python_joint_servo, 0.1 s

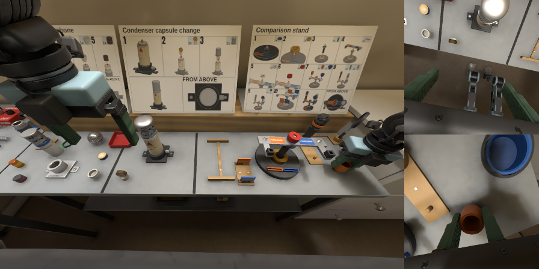R joints 128 80 -107 101 -91 78 -144, 460 -493 32, 1 1 -100, -26 -96 -1, 35. L joints 151 50 -90 124 -62 97 -104, 383 199 261, 0 0 -100, 0 -100 0, 110. Torso joints 327. Base. Head 1 49. Camera 218 1 465, 66 1 -75, 2 -100 0
right.servo_j([2.234, 1.392, -1.860, 1.759, -1.588, 1.362, -2.508])
right.gripper.move(0.035)
left.servo_j([2.643, 0.872, -1.570, 2.166, -1.078, 1.701, -1.815])
left.gripper.move(0.110)
torso.move(0.327)
base.move(0.000, 0.000, 0.000)
head.move(0.018, 0.851)

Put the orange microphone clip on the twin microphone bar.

right.servo_j([2.244, 1.396, -1.849, 1.764, -1.584, 1.381, -2.508])
right.gripper.move(0.000)
head.move(0.021, 0.850)
